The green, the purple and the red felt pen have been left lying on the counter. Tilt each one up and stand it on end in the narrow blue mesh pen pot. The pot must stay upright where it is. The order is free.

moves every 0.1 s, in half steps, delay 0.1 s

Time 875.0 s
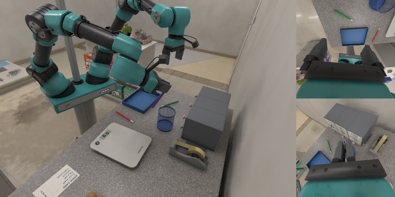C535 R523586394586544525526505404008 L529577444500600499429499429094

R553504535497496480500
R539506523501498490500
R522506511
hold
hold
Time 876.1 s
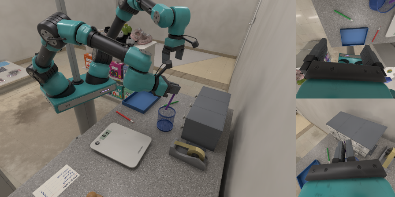C535 R533594401590534526528500404008 L529577444500600499429499429094

R489574495
R492568497500498500500
R494554497
R494542497
R496526499
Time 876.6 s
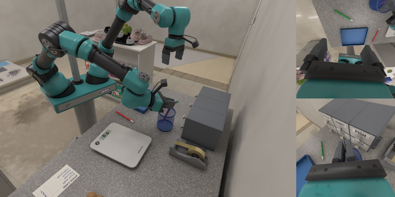C535 R530613399590534527529500404008 L529577444500600499429499429094

R498512500
hold
hold
hold
R500498500500500500516
hold
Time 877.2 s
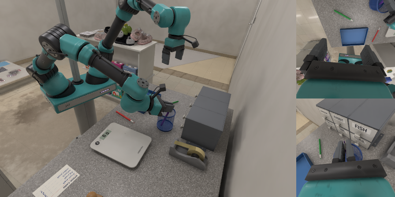C535 R529617399590534527529500404008 L529577444500600499429499429094

R500500500
hold
hold
hold
hold
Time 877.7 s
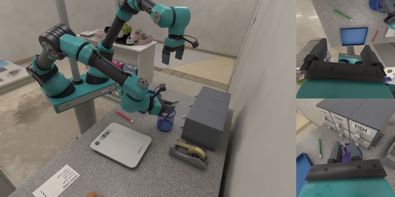C535 R529617399590534527529500404024 L529577444500600499429499429094

hold
R490484497500500500540 L508518503500498500460
R477470493500502502540 L517536506500494500460
R470462490504504512540 L525552509500486500460
R469466492509506523540 L527558508500476500460
R467466492512508529540 L527564508500470500460
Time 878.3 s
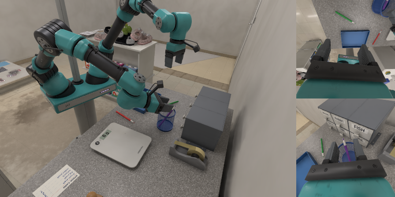C535 R525612398589537526527502404046 L532584445500600499433499425072

R464472491512510531539 L525560507500468500467
R460470489512512533500 L523560509500466500500
R458470489510514533500 L521556507500464500500
R452468486510516531500 L519554506500464500500
R448470485510516531500 L515552504500466498500
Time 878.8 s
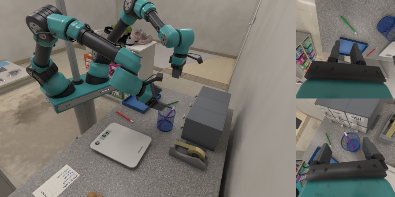C535 R515603395578558523515519403091 L539601447500600499460499408030

R442468486508516531500 L513550504500466498500
R435468484508516531500 L513552504502464500500
R427466479508516531500 L511548505502466500500
R420466476506518531500 L508546503500466500500
R412466477504520532500 L506544503500464500500
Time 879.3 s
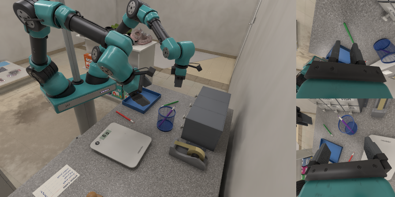C535 R498594391562576518493529404094 L542615448500600500492500400030

R408468476504520530500 L506544501500466500500
R404468474504518528500 L504540501500466500500
R402470475503516526500 L504540501500464500500
R402470475503514522500 L502540502500464498500
R404472476502512518500 L502540502500466498500
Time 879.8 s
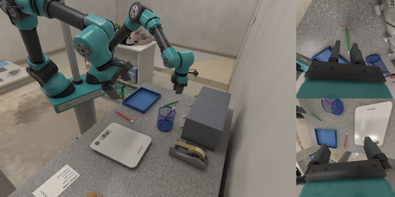C535 R473585384543590512469527409094 L544626449500600500526500403030

R414476477502508512500 L502538500500470500500
R427480479501504508500 L500538500500474500500
R444484485 L500538500500484500500
R460490491500502502500 L500534500500494500500
R479496495 L500520500
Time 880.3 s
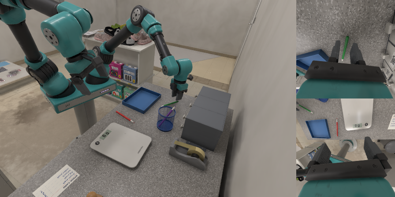C535 R451578378535593511460525412094 L544637449500600500550500413030

hold
hold
hold
L500502498
L499508496
L499510496
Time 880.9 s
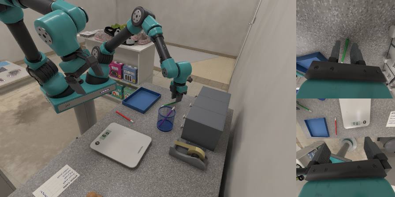C535 R449578378534593510459525412094 L544640449500600500550500414030

L500510498
L500510498
L502510500
L504510501
L506508503
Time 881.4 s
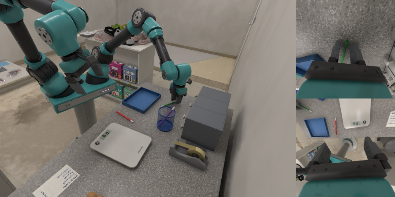C535 R449578378534593510459525412094 L544643448500600500550500414030

L506508503
L506508503
L506508503
L500500500
hold
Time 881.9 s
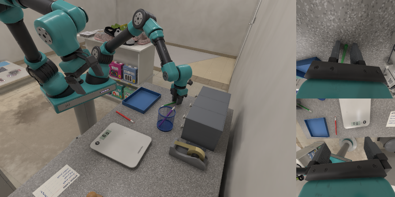C535 R448578378534593510459525412094 L546644449500600500550500413030

hold
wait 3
L500500500500500500470
hold
hold
hold
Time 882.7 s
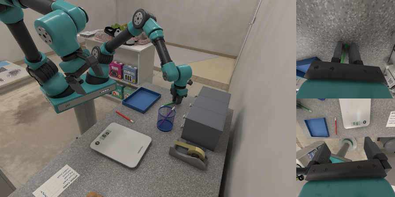C535 R449578378534593510459525412094 L546644449500600500550500414017

hold
hold
L500496500
L500478500
L500456500500502498500
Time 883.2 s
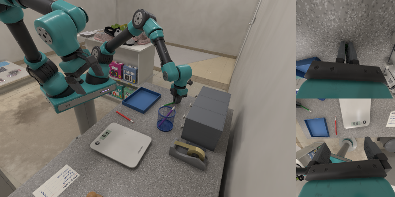C535 R449578378534593510459525412094 L546644449500600500550500414008

L502434498503502490500
L501418496506504483500
L501408490509506475500
L500406484512506466500
L495410476511506464500
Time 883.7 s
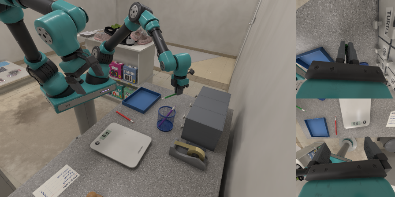C535 R449578378534593511459525412094 L546625448513599503547497412008

L494412467511508464500
L488416457513508464500
L485422448513508464500
L484430440514506466500
L481436430516506466500
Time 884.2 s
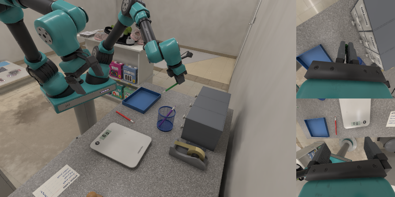C535 R449578378534593510459525412094 L543602438545588512539493408008

L478444424516506466500
L477454418514506466500
L477462416516506466500
L479470416517506463500
L483478419518506465500
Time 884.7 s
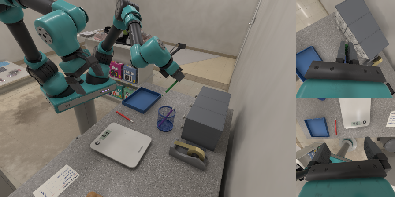C535 R449578378534593510459525412094 L537586417572567520532494405008

L486486427516504466500
L492494441514504468500
L500500454513504474500
L510504470510502483500
L516508484507500489500
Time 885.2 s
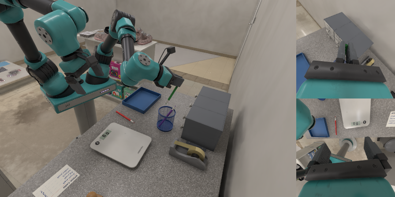C535 R449578378534593510459525412094 L534582398589538524527499404008

L513508492503500494500
hold
L500500500
hold
L500504500
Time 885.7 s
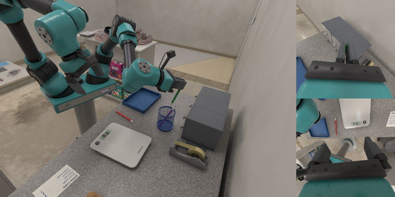C535 R449578378534593510459525412094 L536583397591534525527500404008

L498520498
L496540499
L492558497
L490570497
L489574495
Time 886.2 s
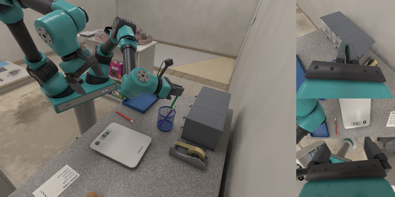C535 R449578378534593510459525412094 L535593396591534525527500404008

L491576495
L492568497
L492556499
L494540499
L498528498500500502500
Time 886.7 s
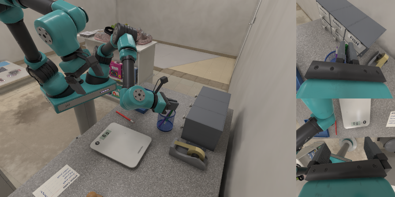C535 R449578378534593510459525412094 L532611395591534525527500404008

L498514500
hold
hold
hold
L500500498500500500516
hold
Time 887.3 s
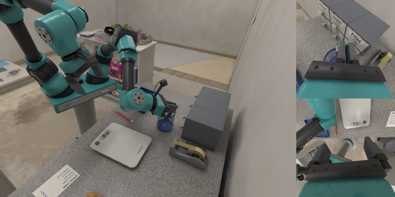C535 R449578378534593510459525412094 L532614395590535525527500404008

L500500500
hold
hold
hold
R500500500500500500460 L490484497502500500540
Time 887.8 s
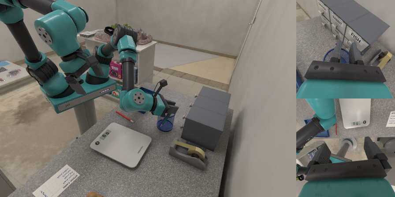C535 R449578378534593510459525412094 L532614395590535525527500404024

R500500500500500500460 L477466495503502504540
R500500500500500500460 L471460494506504513540
R500500500500500500460 L473464497509506523540
R500500500500500500460 L476466501512510529540
R500500500500500500467 L478468505512512533537
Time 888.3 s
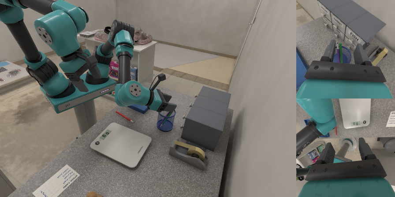C535 R449578378534593511459525412063 L527606394588542524524507403057

L481468509513512535500
L484468514511512535500
L487468522510514533500
L490466528510516533500
L493466535508518533500
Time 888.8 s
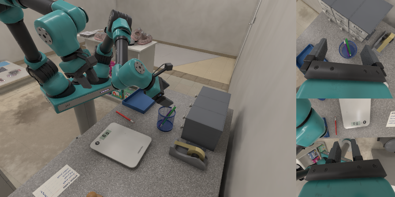C535 R449578378534593511459525412030 L522597398574564520506523403094

R500502502 L496466543506518533500
R504510516 L501464554506518531500
R510522531 L506466564506518531500
R516534548500502502500 L512464577506518531500
R520546560499502504500 L517464584506520529500
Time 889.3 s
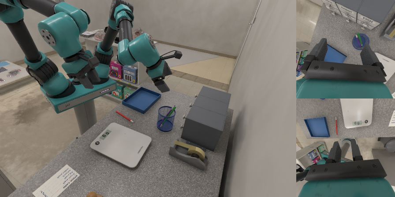C535 R450580381534593510459525412030 L521588411554583514481528406094

R521556568499502506500 L524464592504518528500
R522562572499504508500 L526468593501516524500
R522564572499506510500 L526474587500510516500
R519566568499506510500 L522478574501506508500
R519572564498506512500 L519484554
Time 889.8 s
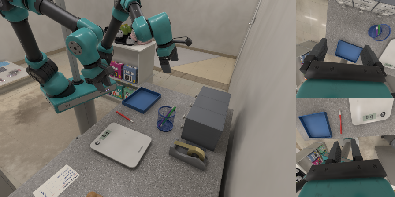C535 R455595399528596508455521413030 L528579435536593509461524411094

R516576560498506514500 L515488538
R515580554498508514500 L507494519
R512582547496510517500
R509590539496510519500
R506592529497510521500
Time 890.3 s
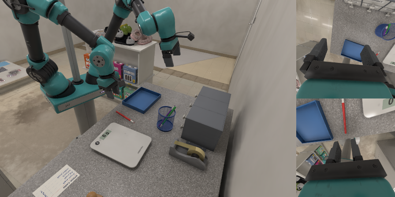C535 R459617415515599504446512417030 L531576444535593509459524412094

R502586518496510519500
R501576510496510515500
R500558502497506508500 L500500500
R500538500 L502500502500500502500
R498520500 L500500500
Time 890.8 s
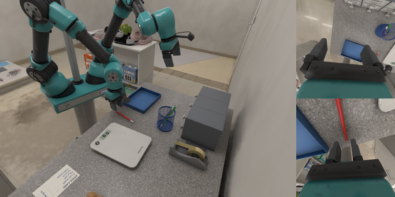C535 R460638420500600500438500421030 L531576444535593509459524412094

hold
hold
hold
R500502500
R500508500
R498512498498500500500
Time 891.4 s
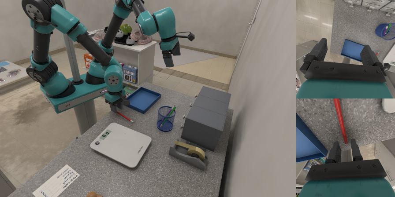C535 R460641420500600500438500421030 L531576444535593509459524412094

R498512498
R500510500
R502510498
R503508496
R505508495
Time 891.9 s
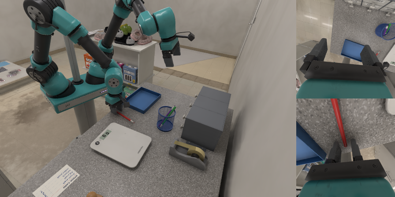C535 R460644419500600500438500421030 L531576444535593509459524412094

R506508497
R506510497
R505510495
R500500500
hold
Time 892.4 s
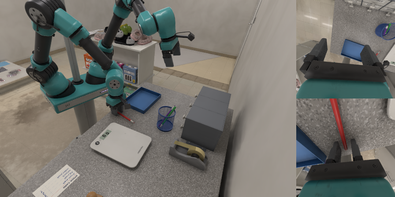C535 R461645419500600500438500421030 L531576444535593509459524412094

hold
hold
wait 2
R500500500500500500470
hold
hold
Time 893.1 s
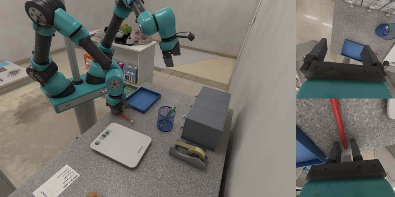C535 R461645419500600500438500421026 L531576444535593509459524412094

hold
hold
hold
R500494500
R500476500
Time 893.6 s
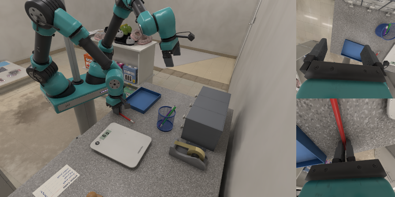C535 R461645419500600500438500421008 L531576444535593509459524412094

R502454500502502498500
R504436499507510493500
R506430501513520490500
R508434501517526488500
R512440498519528487500
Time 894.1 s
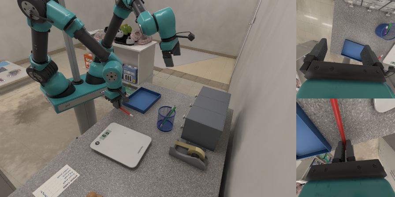C535 R462631419506600506431508428008 L531576444534593509459524412094

R514444498520528487500
R518446496523528489500
R522446495523528489500
R523446493523528491500
R527448492525528491500
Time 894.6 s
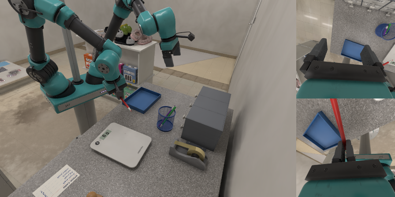C535 R466617418519596520417527450008 L531576444534593509459524412094

R533450490525528491500
R535452489525526493500
R539454487527526494500
R543458486527524494500
R546460484527524494500
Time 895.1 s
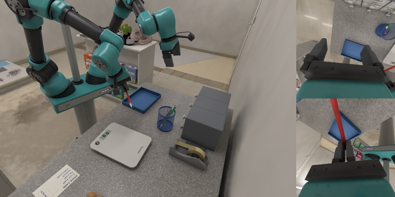C535 R475603415533587535411541482008 L531576444535593509459524412094

R548462482529524494500
R552464481530524496500
R554466483530522498500
R558470480532522498500
R560474480532520498500
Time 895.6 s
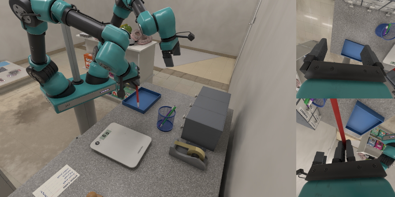C535 R489593411546574549412545514008 L531576444535593509459524412094

R562474480532520498500
R562478480532520500500
R564480479532518500500
R562484482534516500500
R562486482534516501500
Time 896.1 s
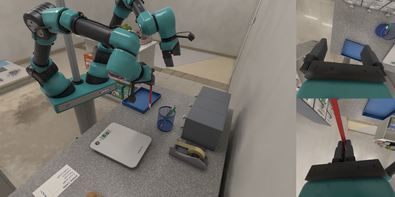C535 R506586405556558559417536543008 L531576444535593509459524412094

R560490484534514501500
R559492486536514501500
R555494489537514503500
R549496491535510503500
R546498494531508502500
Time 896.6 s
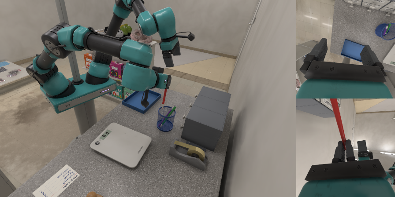C535 R523583401564538567424516563008 L531576444535593509459524412094

R540502499527508503500
R535504505518506502500
R527506507510502501500
R515504504
R504502501502500500500
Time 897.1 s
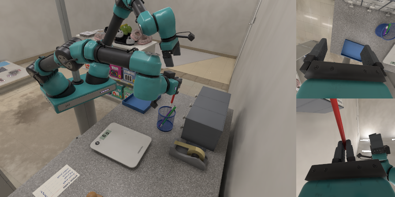C535 R533583401567525570427500569008 L531576444535593509459524412094

hold
hold
R498518498
R497540494
R497558492
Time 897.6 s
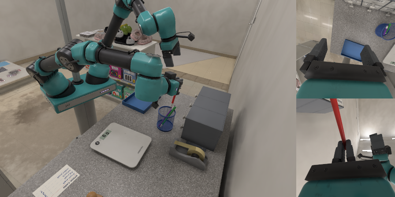C535 R533585401567524570427500569008 L531576444535593509459524412094

R495568495
R495574493
R495572491
R495566493
R496554497
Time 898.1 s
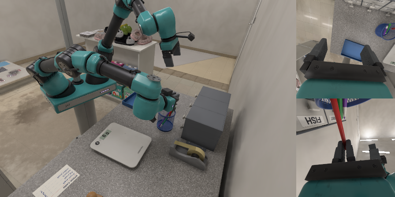C535 R532603399567524571427500569008 L531576444534593509459524412094

R497540496
R497526496
R500512498
hold
hold
